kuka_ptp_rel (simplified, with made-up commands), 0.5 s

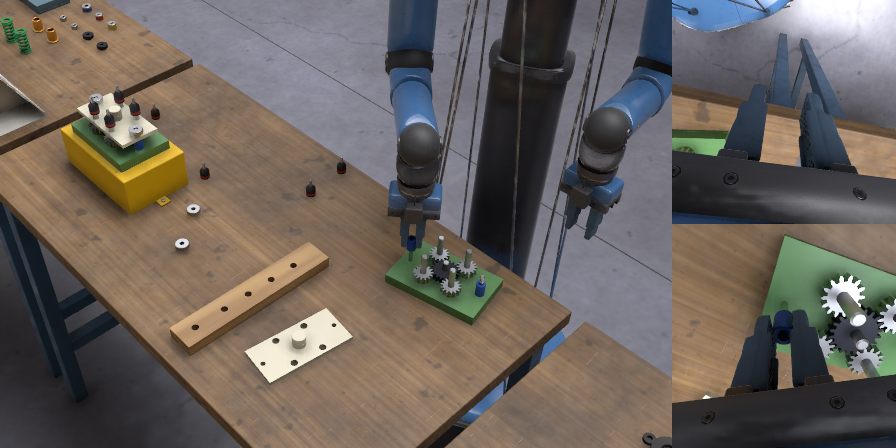R joints -18 -11 115 0 -103 6, 348 -128 80, 0 0 -100, -21 98 0, 17. L joints -15 -28 134 0 -106 -10, 252 170 119, 0 0 -100, 43 90 0, 30. Torso joints 816. Base. Camera 1508 114 1215, -69 -24 -68, -32 95 0

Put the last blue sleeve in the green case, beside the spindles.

R: PTP_REL {A1 -0.07, A2 -0.26, A3 -5.01, A4 -0.01, A5 5.28, A6 0.06}
R: GRIP(0.0)
